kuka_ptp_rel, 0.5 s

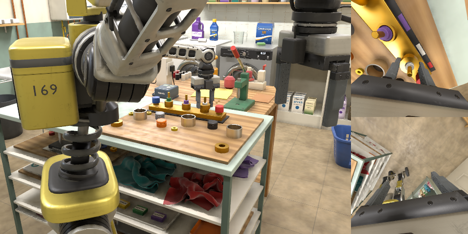R joints -9 124 21 117 -55 84 -146, 342 -317 314, 0 0 -100, 0 -100 0, 110. L joints 74 57 -82 63 85 -80 94, 509 449 69, 0 0 -100, 100 -4 0, 46. Torso joints 481. Base. Camera -26 -730 482, 31 89 -34, 95 -33 0

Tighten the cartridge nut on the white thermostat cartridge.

R: PTP_REL {A1 -0.06, A2 -0.11, A3 -0.12, A4 0.20, A5 -0.20, A6 -0.20, A7 0.10}
L: PTP_REL {A1 0.30, A2 -0.11, A3 -0.84, A4 -0.26, A5 0.47, A6 0.39, A7 -59.61}
L: GRIP(35.5)
SET_torso({t1 1.6})
